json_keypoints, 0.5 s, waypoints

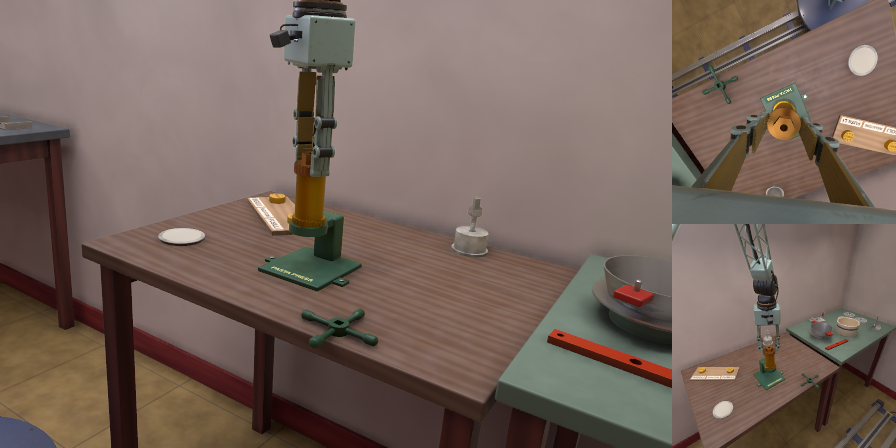R 423 -611 982, 0 -1 -100, 59 81 0, 61. Camera -471 -1132 1198, 84 44 -31, 48 -87 7
{"arm": {"points": [422.4, -610.1, 1102.3, 398.7, -643.5, 982.4, 446.9, -577.9, 982.2]}}

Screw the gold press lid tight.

{"arm": {"points": [423.1, -611.3, 1102.5, 389.0, -642.3, 982.4, 457.0, -579.3, 982.6]}}
